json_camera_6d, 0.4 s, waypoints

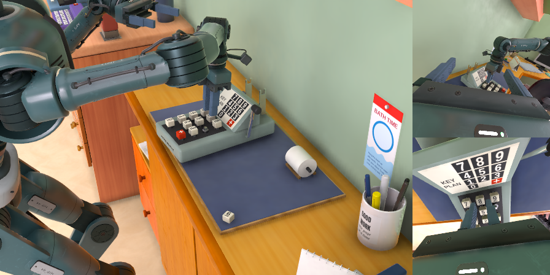R 11 -75 1336, -5 86 51, 46 47 -75, 22. L -115 -322 1393, 88 29 -38, -48 44 -76, 110. Base. Camera 1524, -4 -84 -55
{"right": {"position": [0.011, -0.075, 1.336], "rotation": [0.887, -0.195, 0.420, 0.460, 0.470, -0.753], "gripper": 0.022}, "left": {"position": [-0.115, -0.322, 1.393], "rotation": [0.053, -0.853, -0.519, -0.478, 0.435, -0.763], "gripper": 0.110}, "base": [0.000, 0.000, 0.000]}

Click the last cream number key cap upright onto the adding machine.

{"right": {"position": [0.025, 0.003, 1.218], "rotation": [0.759, -0.545, 0.356, 0.611, 0.408, -0.678], "gripper": 0.030}, "left": {"position": [-0.115, -0.322, 1.392], "rotation": [0.053, -0.853, -0.519, -0.478, 0.435, -0.763], "gripper": 0.110}, "base": [0.000, 0.000, 0.000]}
